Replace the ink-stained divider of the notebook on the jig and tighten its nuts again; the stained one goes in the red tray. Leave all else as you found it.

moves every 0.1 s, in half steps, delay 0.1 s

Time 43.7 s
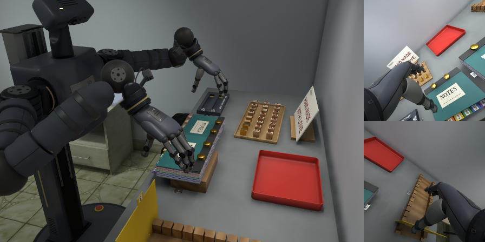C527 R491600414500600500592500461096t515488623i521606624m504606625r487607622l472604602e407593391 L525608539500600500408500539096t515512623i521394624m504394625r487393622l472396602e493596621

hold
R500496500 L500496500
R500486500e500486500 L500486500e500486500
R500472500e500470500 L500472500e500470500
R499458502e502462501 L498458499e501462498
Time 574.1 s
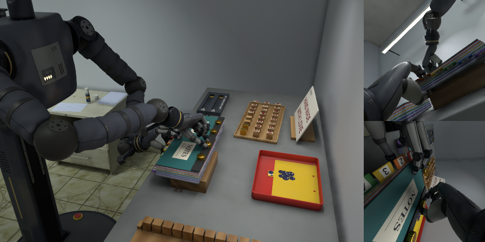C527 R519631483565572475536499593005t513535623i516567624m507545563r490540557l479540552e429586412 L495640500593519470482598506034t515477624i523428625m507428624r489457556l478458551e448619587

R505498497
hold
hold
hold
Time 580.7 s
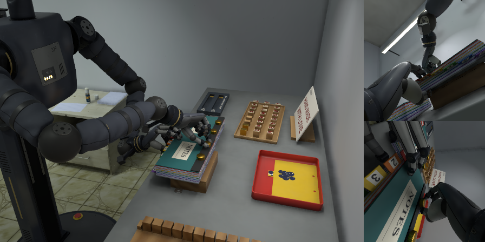C527 R520631482563571468545500589005t512537622i515568624m506545563r490542556l478542551e429588414 L495640500593519470482598506035t515478624i523428625m505428624r489457556l478458551e448619587

R497496503500502500500t503511496i502486497
R496496505t500499500i500501500r500499500
R499498504t500500499i500504500r500499500
R499498504t501499499i500504500
Rt501498499i500504500 Lm501521492
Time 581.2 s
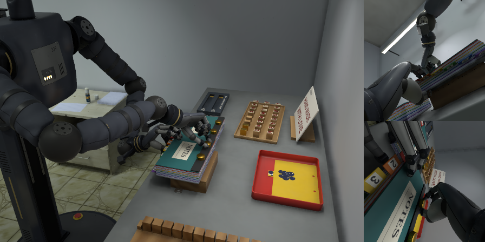C527 R519631483563571468546500589009t512533623i515570624m506545563r490542556l478542550e429588415 L495640500593519470482598506035t515478624i523428625m505428624r489457556l478458551e448619587

R501498504t502489501i500505501m500499505r500499502l501498502
Rt503488502i500503501m500498507r500499506l501498505
Rt503489502i500500501m500498507l500499504 Lm499522492
Rt502497501i500497500m500500506l500499506
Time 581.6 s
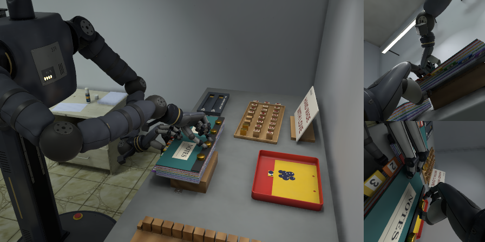C527 R519631484563571468546500589022t514522624i515575625m506544568r490540560l479540554e430588415 L495640500593519470482598506034t516477624i524428625m507428624r489457556l478458551e448619587

Rm500500505r500500502 Lt506450473
Rt500502500r500500502l501499504
Rl500500502
Rr500500502
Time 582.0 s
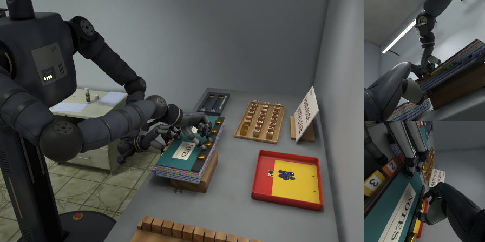C527 R520631484563571468546500589021t515521625i515572625m506543574r490541564l478539559e430588415 L495640500593519470482598506034t515477624i523428625m506428624r489457556l478458551e448619587

Rr500500502
hold
hold
Rr500500501
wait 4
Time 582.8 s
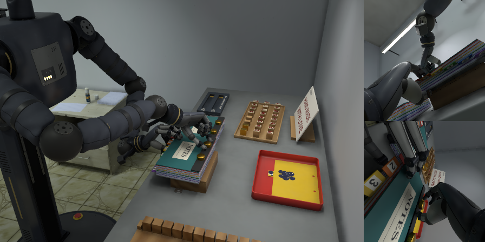C527 R520631483563571468546500589021t515521625i515572625m506543574r490540566l478539559e430588415 L495640500593519470482598506034t515477624i523428625m506428624r489457556l478458551e448619587

hold
hold
hold
R500500500500496500500
R500500500500492500500
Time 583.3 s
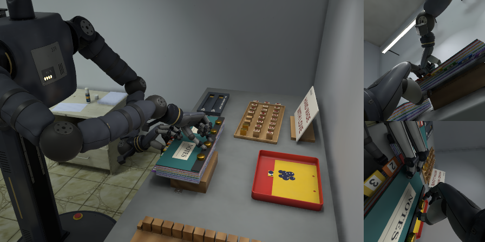C527 R519631484563571468546500589021t515521625i515572625m506543574r490540566l478539559e430588415 L495640500593519470482598506034t515477624i523428625m506428624r489457556l478458551e448619587

R499500497500480500500
R499502497500468500500
R498502493499460502500
R497502497501456503500e513414477
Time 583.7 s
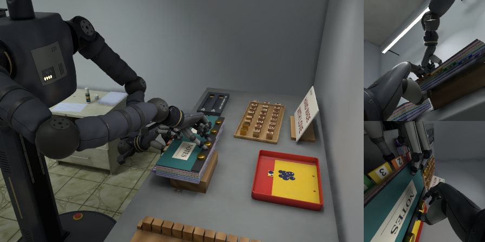C527 R519631484568571482525500597021t514522624i515572625m506543574r490540566l478539559e430581411 L495640499593519470482598506034t515477624i523428625m506428624r489457556l478458551e448619587

R500500494502462501500t501499500
R500498492500472500500
R501498496500484500500
Rt500501500i499501500
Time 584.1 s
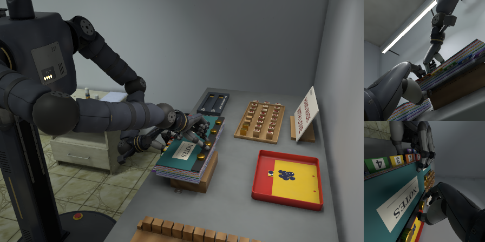C527 R520631483571571497504500600022t515521624i515572625m506543574r490540566l478539559e433566410 L495640500593519470482598506034t515477624i523428625m506428624r489457556l478458551e448619587

R498502499t500510500i500492500
R499500496t500512500i500489500
Ri501489500
Rt501507498i501494498r500500499
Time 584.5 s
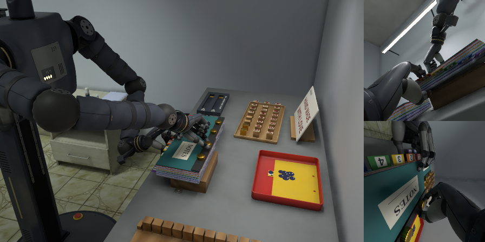C527 R519631483570571498504500600010t515530625i515566626m506543574r490540566l478539559e433566409 L495640500593519470482598506034t515477624i523428625m506428624r489457556l478458551e448619587

R501500498500498500500t502524490i504476490m500500498r500500498l501500498
Rt505540478i507461478m500500497r500500497
Rt506546472i509455472r500500497l501500497
R498500499t507546471i510454470m500500497r500500497
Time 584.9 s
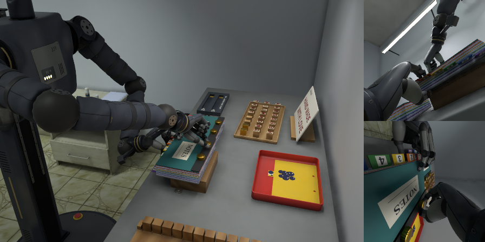C527 R520631483570571498503500600006t515533623i516565625m506543572r491540563l479539557e433566409 L495640500593519470482598506035t515478624i523428625m506428624r489457556l478458551e448619587

Rt507546471i510452469m500500497r499500497l501500498
Rt507544472i510451468m500500497r499500497l500500498
Rt507543473i511450468m500500497r500500497l500500498
R499500504500508500500e500496500
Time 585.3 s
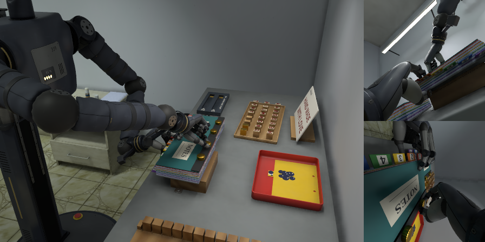C527 R520631482570571498503500600005t515535622i515568624m507543568r490540560l479539555e433566409 L495640500593519470482598506035t515478624i523428625m506428624r489457556l478458551e448619587

R497500503500516500500m500500497r500501497l500501498e496518499
R497498503500520500500
R499498502500524500500m500500497l500501498
R499498504500530500500
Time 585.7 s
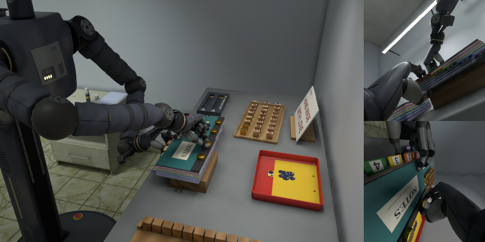C527 R519631482569571489516500599005t514535622i515568624m507543565r490541557l478540552e431573409 L495640500594519470482598506035t515478624i523428625m506428624r489457556l478458551e448619587

R499498504500538500500m500501498r500501499l500501499
R501498504500542500500
R501496503501540498500
R496496505501524498500t510541474m500501499r499501499l500501499
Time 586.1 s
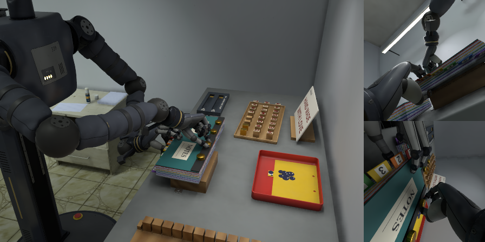C527 R520631482564572473539500592004t512537622i515568624m507544563r490542557l478541552e430583412 L495640500594519470482598506035t515478624i523428625m506428624r489457556l478458551e448619587

R495496503
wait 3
R495496503t511539477i510453474r500501500
R496496505t508528486i506464485
Rt503510497i502487497r500501500
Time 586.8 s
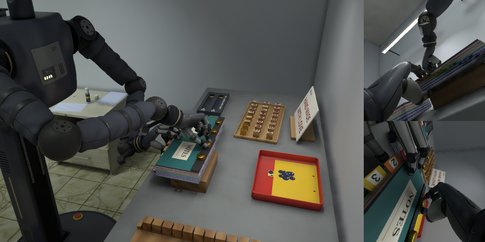C527 R520631482563571469545499589005t513536622i515568624m507545562r490543556l478542551e430587414 L495640500594519470482598506035t515478624i523428625m506428624r489457556l478458551e448619587

R496496505500502500500t499500500i500501500r500499500
R496498505t499500499i499503500r500499500
R498498506t500499499i499504500
Rt501498499i500504500
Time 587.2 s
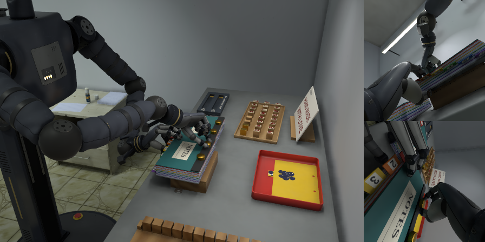C527 R519631483563571468546499589010t511532623i515570624m507545562r490542556l478542551e430587415 L495640500594519470482598506035t515478624i523428625m506428624r489457556l478458551e448619587

Ri500503500
Ri500499500
Ri500496500
Ri500495500
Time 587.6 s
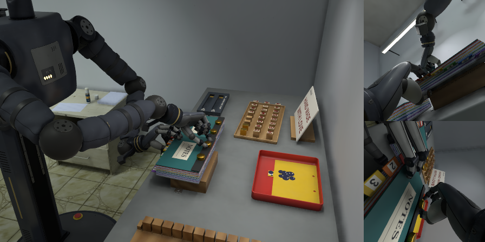C527 R519631483563571468546499589014t512530623i515572624m507545562r490542556l478542551e430587415 L495640500593519470482598506035t515478624i523428625m506428624r489457556l478458551e448619587

hold
Rt501502499
hold
Rt501503499
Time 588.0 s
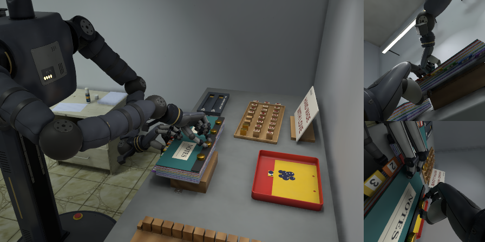C527 R519631483563571468546499589011t512530622i515568624m507545562r490542556l478542551e430587415 L495640500593519470482598506035t515478624i523428625m506428624r489457556l478458551e448619587

Rt501504498
hold
Rt501505498
Rt501505498i500499499
Rt501505498
Rt500506498i500498499
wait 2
Rt501505499m500500501l500500501
Rt502496501i500502501m500499505r500499502l500499501 Lt505455479i498520494m500518493r500499498l500499499
Rt504494502i501504502m500499506r500498506l501498505 Lt504462485i498516496m500514496
Rt504492503i501505502m500500506r500499505l501498506 Lt504463486r500499499
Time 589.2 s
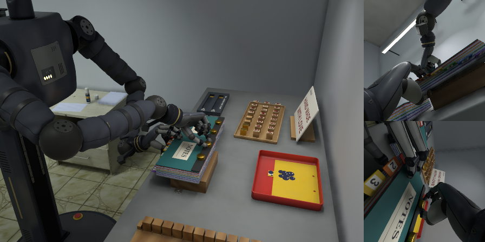C527 R519631483563571468546499589011t513531621i515568624m507545564r490542556l478542551e430587415 L495640500593519470482598506035t515478624i523428625m506428624r489457556l478458550e448619587

Rt502492503i500503501m500500506l501499504 Lt504462485l501500500
Rt500494502m500500505r500501504 Lt504461484m499515495r500500501l501501501
Ri499501500m500499504l500500502 Lt505457481i499519495m499517494
Rr500500502 Lt506450474i498523493m499521492
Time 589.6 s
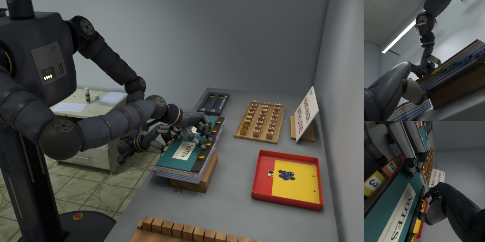C527 R519631484563571468546499589022t516521624i515573625m507544572r490541562l478540556e430587415 L495640500593519470482598506036t515478624i523428625m506428624r490456555l478457550e448619587

Rt499499500r500500502 Lt507449473i498524493
Rm500500501l501500501 Lm500522492
hold
Rr500499501 Lm499522491
Rl500499501 Lt507450474m498521492
Lt506452476i498522493m499520492
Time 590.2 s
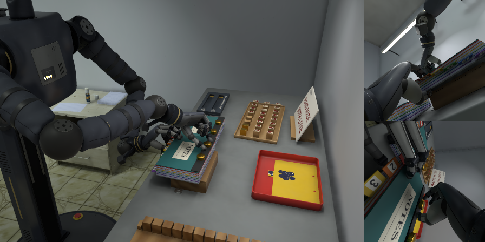C527 R519631484563571468546499589024t515520625i515574625m507543574r490541566l479540559e430587415 L495640500593519470482598506035t515478624i523428625m506428624r490456556l478458551e448619587

Lt506454478i498522494m500519493
Li498521494
Lt505455479
Li498520495m499518494
hold
Lt505456480
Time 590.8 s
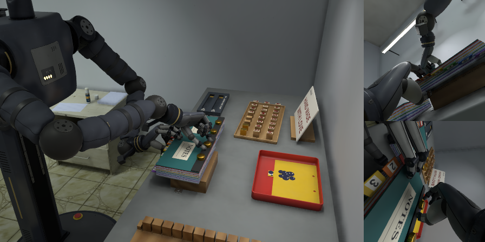C527 R519631483563571468546499589024t515520625i515574625m507543574r490540566l478539560e430587415 L495640500593519470482598506035t515478624i523428625m506428624r490456556l478458551e448619587

hold
Lm499517494
Li498519495
Lt505457481
hold
hold
Lt506456480
Li498520495
Lm500518494
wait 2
Lt505456480
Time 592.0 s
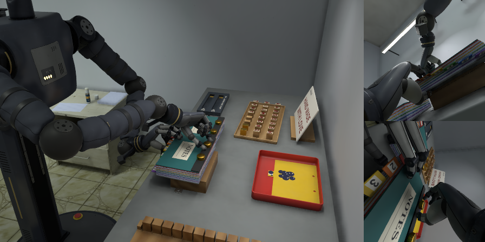C527 R519631484563571468546499589024t515520625i515574625m507543574r490540566l478539560e430587415 L495640500593519470482598506035t515478624i523427625m506428624r490456556l478458551e448619587

hold
hold
hold
Lt505457481
hold
Lm499517494
hold
hold
hold
Lm500518494
Lt505456480
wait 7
Lt505457481
R500496500t500498500i500502500 Lt500497500i501504500m500504501r500504510l501503509
R500492500t500499500i501500500 Lt500498501m500503502
R501480498499500502500t500496500i500503500 Lt500499500i502503500m500502501
R499468496501500504500t501500500i500501500 Lt500494500i501503500m500503501r500500502l500500502
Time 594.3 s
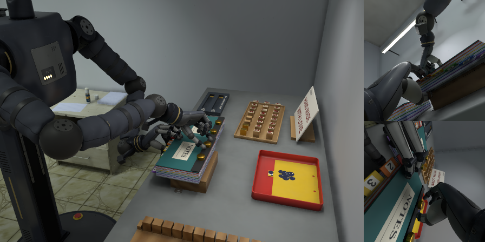C527 R519629483562571468546500589026t515518625i515575625m507543574r490540566l478539560e430586415 L495640500593519470482598506039t515482625i524428626m506428626r490460565l479461559e448619587

R495458490507504511500t500496500i500505500 Lt500497499i501499500m500499500r500499501l500500501
R487454481514510523500t500500499i500501500 Lt500495499i500501500m501500500
R482452471521514534500t500494500i500506500 Lt500499499i500495500m500495499
R476452463527518542500t500499500i499500500 Lt500496499i499499499m500499499r500500501
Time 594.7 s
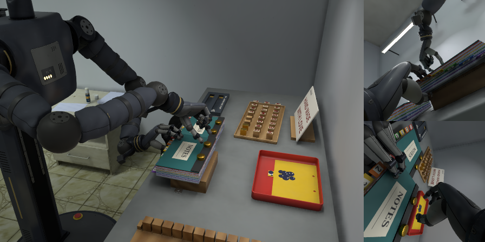C527 R517621481552580470550499586029t515516624i515578625m507544574r490540566l478539560e431580412 L495640500593520470481598506040t515482625i525427626m507427626r490460565l478461560e448619587

R467454452529524541500t500493500i500506500 L500502500t500503499i499492499m500492499
R460456441530530537500t500499500i500500499e474474454 L496500501t500499500i499499500m500499500r500500502
R455460429528534530500t500492500i500507500e464476447 L484498503t500507500i500493500m500494500
R449460421526540525500t500499500i500501500e451484441 L470498509t500502500i500500501m499500500
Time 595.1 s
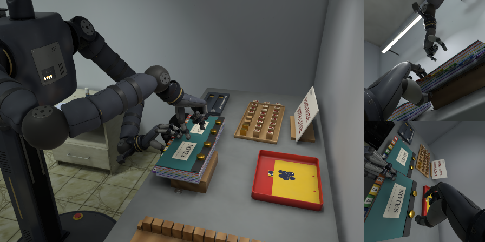C527 R508612470522596483566498575036t515512624i515581625m507544574r490540566l478539560e428573404 L494640500593520470481598506047t515483624i524422625m507421625r490460567l479461560e448619588

R447460421523540522500t500493500i500508500 L455496515t500508500i500494500m500494500r500500499
R448464425521538519500t500499500i500501500 L445496521t500501500i500501500m500499500
R460470439518532516500t500494500i500506500 L447490521t500507501i500493500m500493500
R473480458513522512500 L457484522t500501500i500499500m500499500
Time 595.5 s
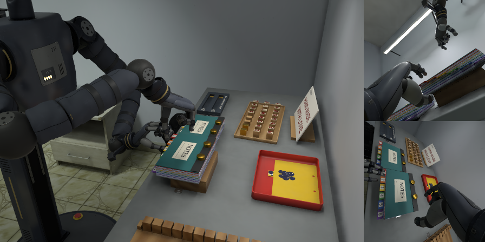C527 R496603453503600498586498550044t515506624i515587625m507544574r490540566l478539560e414570390 L483639504593520470481598506056t515489624i524418626m506417625r490460566l479461560e444620592

R486490477506512508500 L469476524t500507500i500492500m500493500
L478472524t500502500i500499500m500499500
L482468524t500508500i500492500m500492500
R500500500 L482466524t500502500i500499500m500499500e503482524
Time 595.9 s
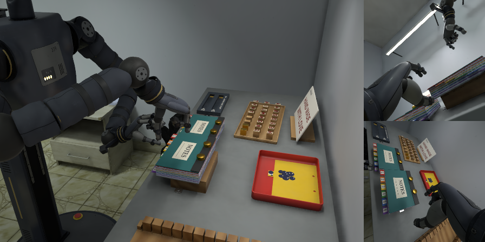C527 R494602450500600501589500546049t515503624i515591625m507544574r490540566l478539560e412570388 L477633509593520470481598506068t515495625i524412626m506412625r490460566l479461560e443618598

L483468522t500507500i500493500m500493500
L485470521t500502500i500498500m500498500
L488476517t501505500i500494500m500494500
L491482514m500497500
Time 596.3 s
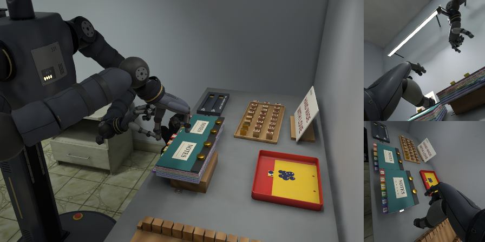C527 R494602450500600500589500546049t515503624i515591625m507544574r490540566l478539560e412570388 L474627513593520470481598506078t514500625i524407626m506407626r490460566l479461560e443615602

L496490507
Lt500501500
hold
hold
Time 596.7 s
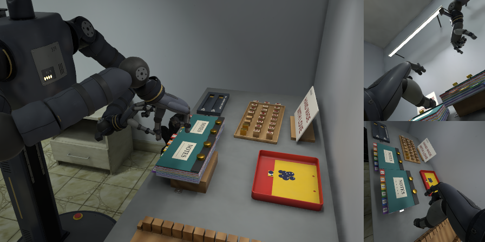C527 R494602450500600500589500546049t515503624i515591625m507544574r490540566l478539560e412570388 L474625514593520470481598506083t515502625i524404626m506404626r490460566l479461560e443613604

hold
hold
hold
hold
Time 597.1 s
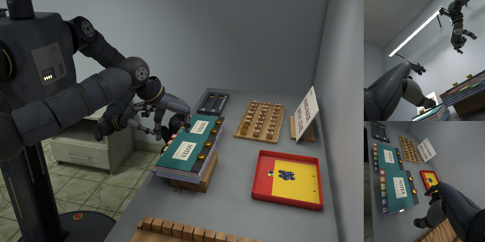C527 R494602450500600500589500546049t515503624i515591625m507544574r490540566l478539560e412570388 L474625514593520470481598506083t515502625i524404626m506404626r490460566l479461560e443613604

hold
hold
hold
hold
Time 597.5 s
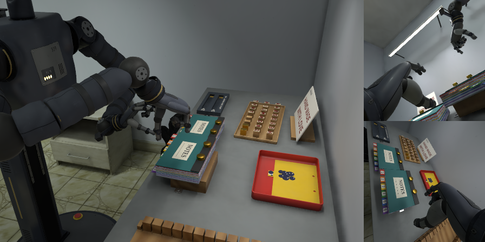C527 R494602450500600500589500546049t515503624i515591625m507544574r490540566l478539560e412570388 L474625514593520470481598506083t515502625i524404626m506404626r490460566l479461560e443613604

done
